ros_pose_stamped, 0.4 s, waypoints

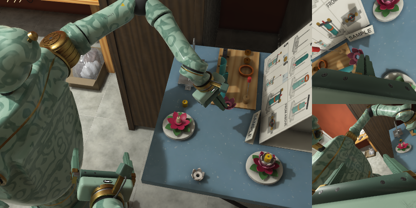R 344 -78 1223, -48 82 -31, 85 35 -40, 110. L 580 339 956, 50 6 -86, -52 -78 -36, 3. Camera 629 -407 1946, -22 56 -80, 96 29 -7
right_pose: {position: {x: 0.3443, y: -0.0782, z: 1.2231}, orientation: {x: -0.542, y: -0.600, z: -0.175, w: 0.561}}
right_gripper: {position: 0.1100}
left_pose: {position: {x: 0.5802, y: 0.3388, z: 0.9560}, orientation: {x: -0.912, y: 0.315, z: -0.235, w: 0.114}}
left_gripper: {position: 0.0032}

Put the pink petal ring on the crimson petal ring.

right_pose: {position: {x: 0.3442, y: -0.0783, z: 1.2232}, orientation: {x: -0.543, y: -0.601, z: -0.176, w: 0.560}}
left_pose: {position: {x: 0.4315, y: 0.2725, z: 0.9874}, orientation: {x: -0.849, y: 0.472, z: -0.232, w: 0.055}}
left_gripper: {position: 0.0038}
